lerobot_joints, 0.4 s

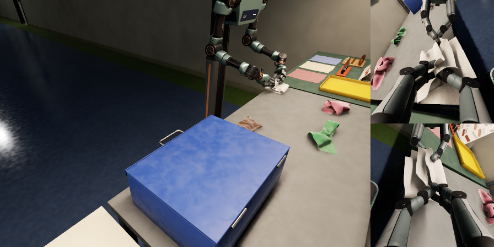R joints -15 2 94 62 -63 -40, 404 -66 870, 36 77 -52, 81 2 59, 0, tips 0 -5 145, 12 4 148, -12 3 147. L joints -12 -1 89 66 -63 -44, 413 42 869, 35 -82 -45, -81 -2 -59, 0, tips 0 15 142, 12 3 144, -12 5 144. Torso joints 849. Base. Camera 920 -1547 1458, -57 63 -54, 74 67 0
{"right_j1.pos": -15.2, "right_j2.pos": 1.6, "right_j3.pos": 94.3, "right_j4.pos": 61.6, "right_j5.pos": -62.9, "right_j6.pos": -39.9, "right_grip.pos": 0, "right_thumb_x.pos": 0.0, "right_thumb_y.pos": -5.3, "right_thumb_z.pos": 145.4, "right_index_x.pos": 11.5, "right_index_y.pos": 4.3, "right_index_z.pos": 148.4, "right_middle_x.pos": -11.5, "right_middle_y.pos": 3.4, "right_middle_z.pos": 146.6, "left_j1.pos": -12.3, "left_j2.pos": -0.5, "left_j3.pos": 88.6, "left_j4.pos": 66.2, "left_j5.pos": -63.5, "left_j6.pos": -43.9, "left_grip.pos": 0, "left_thumb_x.pos": 0.0, "left_thumb_y.pos": 15.1, "left_thumb_z.pos": 142.3, "left_index_x.pos": 11.5, "left_index_y.pos": 3.3, "left_index_z.pos": 143.9, "left_middle_x.pos": -11.5, "left_middle_y.pos": 4.5, "left_middle_z.pos": 143.9, "t1.pos": 848.8, "forward.pos": 0.0, "left.pos": 0.0, "turn_left.pos": 0.0}

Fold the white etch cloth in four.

{"right_j1.pos": -15.6, "right_j2.pos": 1.5, "right_j3.pos": 94.0, "right_j4.pos": 61.7, "right_j5.pos": -62.6, "right_j6.pos": -40.6, "right_grip.pos": 0, "right_thumb_x.pos": 0.0, "right_thumb_y.pos": 9.6, "right_thumb_z.pos": 137.5, "right_index_x.pos": 11.5, "right_index_y.pos": -11.4, "right_index_z.pos": 140.6, "right_middle_x.pos": -11.5, "right_middle_y.pos": -8.1, "right_middle_z.pos": 140.5, "left_j1.pos": -13.1, "left_j2.pos": -0.2, "left_j3.pos": 88.6, "left_j4.pos": 66.9, "left_j5.pos": -63.2, "left_j6.pos": -44.6, "left_grip.pos": 0, "left_thumb_x.pos": 0.0, "left_thumb_y.pos": -7.0, "left_thumb_z.pos": 130.6, "left_index_x.pos": 11.5, "left_index_y.pos": 21.9, "left_index_z.pos": 132.6, "left_middle_x.pos": -11.5, "left_middle_y.pos": 21.3, "left_middle_z.pos": 133.4, "t1.pos": 848.8, "forward.pos": 0.0, "left.pos": -0.1, "turn_left.pos": 0.0}
